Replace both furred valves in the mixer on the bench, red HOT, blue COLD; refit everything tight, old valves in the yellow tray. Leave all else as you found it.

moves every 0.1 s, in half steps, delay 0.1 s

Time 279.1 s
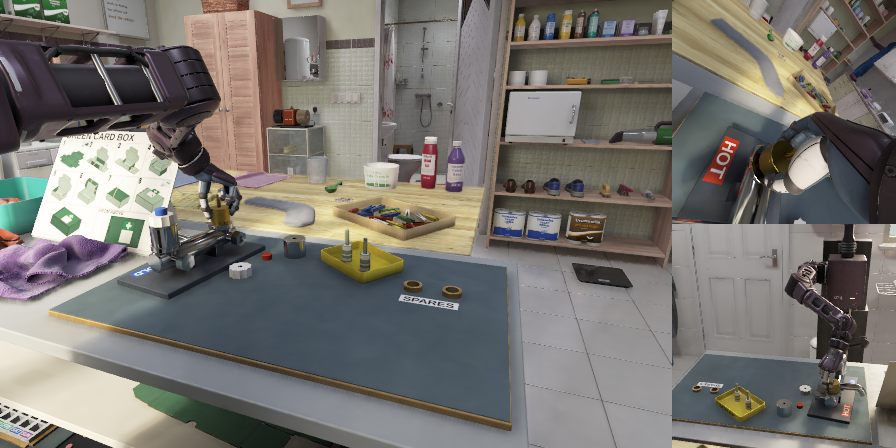C517 R437561469500600500582500557036t513514604i520562605m505563605r492535550l482534545e444498395

Rt500499500i500502500m500502500
R497496496t500497500i500504500m500504500
R499496496500494500500t501495500i500505500m500505500
R500498498500460500500t501494500i500507500m500506500r500499502l500500501
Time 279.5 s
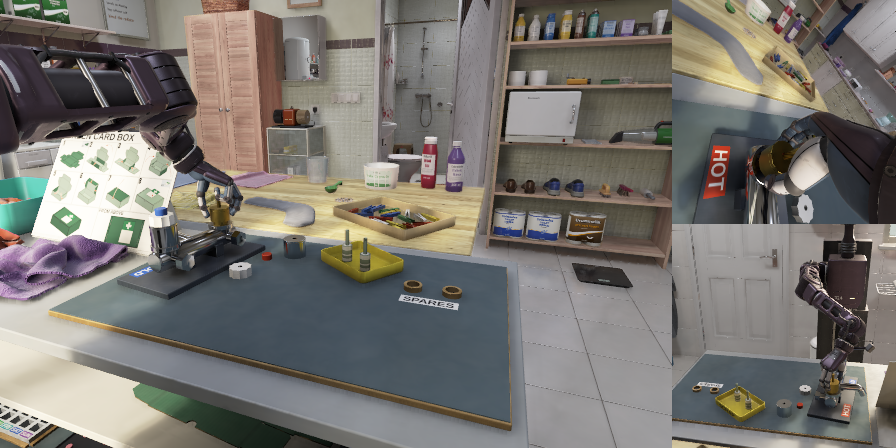C517 R437561469500600500589500545043t512511604i520566605m505567605r492535550l482534545e440499396

R498500500500422500500t500496500i500505500m500504500r500499504l500500502e570480472
R500500498500396500500t500499500r500499504l500500503
R499498496500390502500
R497498496500388502500r500500502e572500460
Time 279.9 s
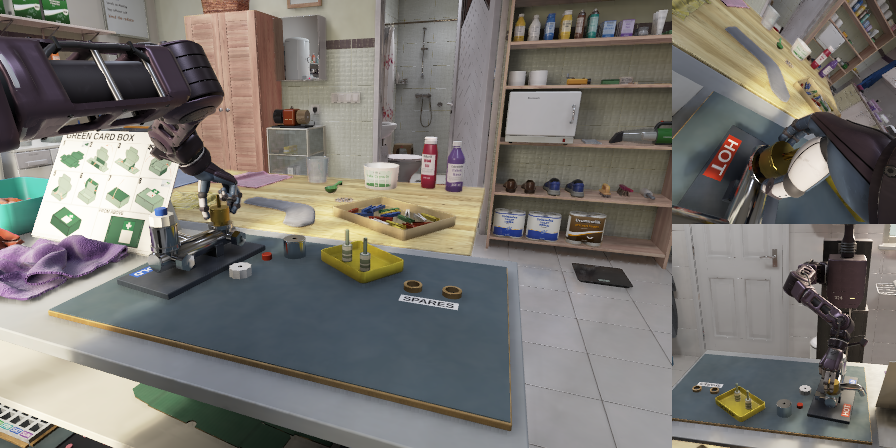C517 R437561469501600500557500582051t512508604i520571605m506571605r492534554l481534547e450497392

R496498499500390502500l500500501
R496498501500396500500
R498498500500404500500
R500498500502426502500l501499501
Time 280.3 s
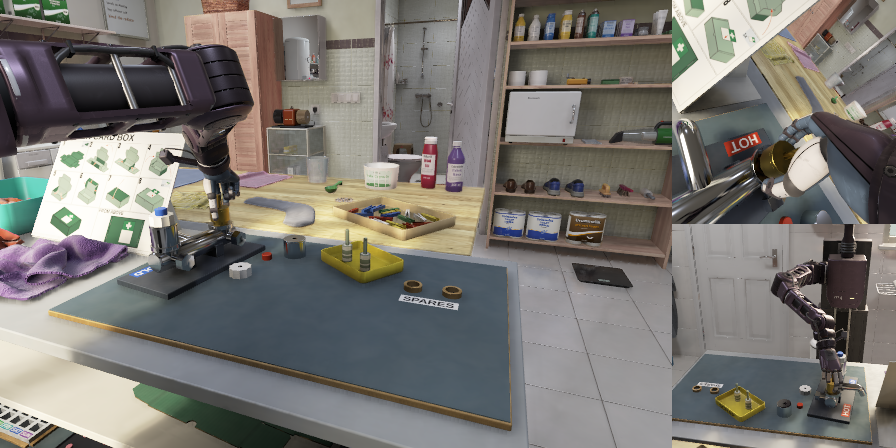C517 R437561469501600499483501599050t512508604i520571605m506571605r492534555l481534549e462500385

R500498500502458502500
hold
hold
hold
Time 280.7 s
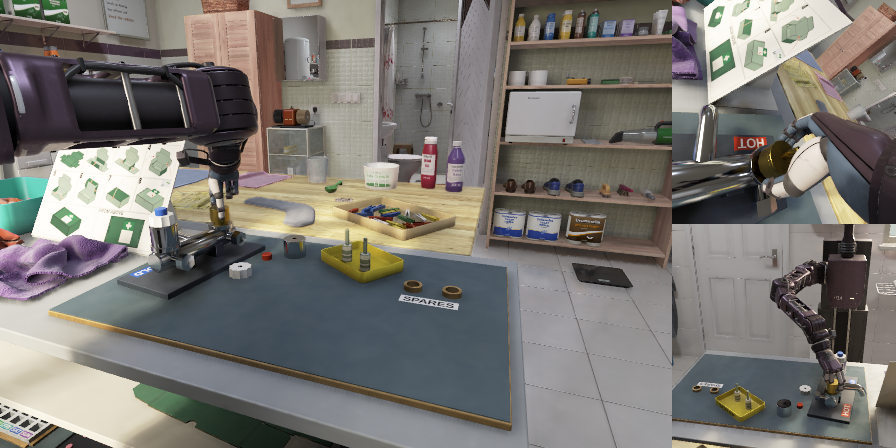C517 R437561469500600500466500594050t512508604i520571605m506571605r492534555l482533550e463504384

R498500498t500505500i500495500m500495500
R498502498
Rt500505500i500495500m500495500
Rt500504500i500495500m500495500
Rt500504500i500495500m500495500
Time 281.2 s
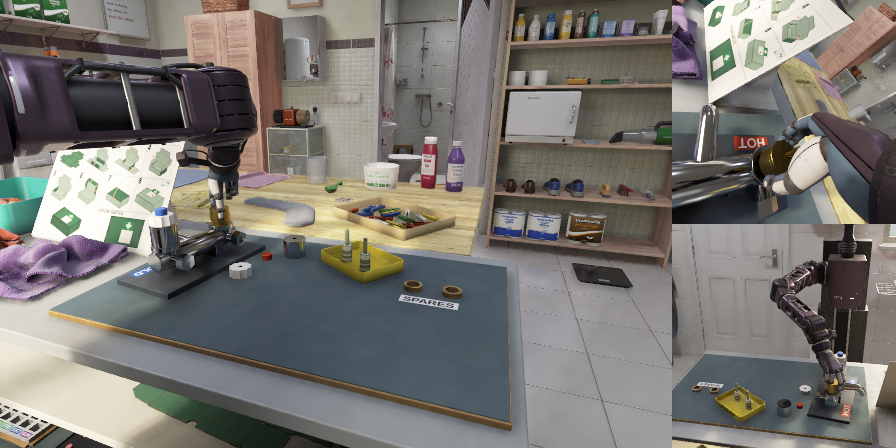C517 R437561469500600500466500594040t512513605i520566605m505565605r492534555l482533550e463504384

R498498498500504500500t500504500i500495500m500495500
R498498498500526500500t500505499i499497499m500497499
R498498498500552500500t502520496i498490498m499490497r500500498l500500499
R498498498500568498500t504533489i498484496m499484494l500500498e485456509
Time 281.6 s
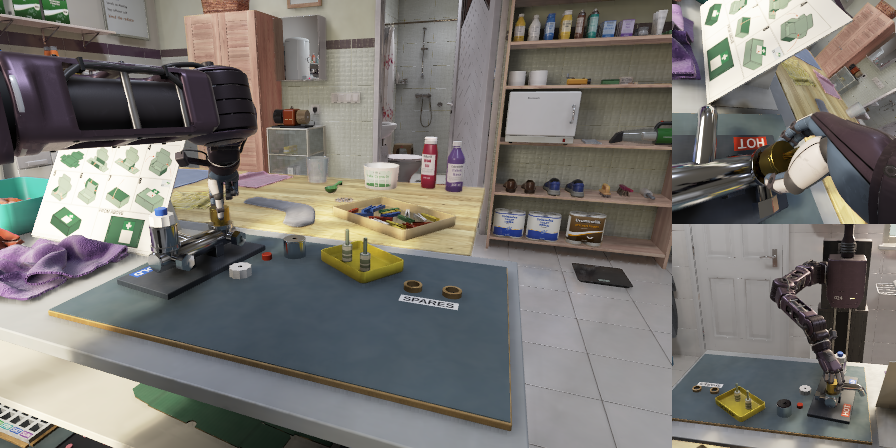C517 R437561469500600500475500597036t512514604i520563605m506563606r492534555l482533550e463501384

R498498498500570500500t504537486i498481495m499481493r500500497l501500498
R498498498500570500500t504537485i498480494m500480492l501501498
R498498500502568500500r500500498l501501498
R498498500502546500500m499479492r500500498l500500498
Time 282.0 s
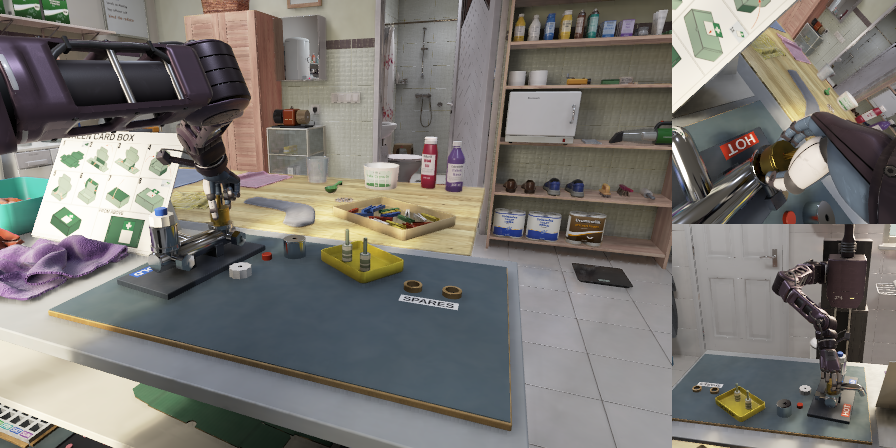C517 R437561469500600500514500599033t512517604i520562605m505563605r492534553l483533547e460497386

R498498498500522500500r500500498l500500498
R500498498
Rr500500498l500500498
hold
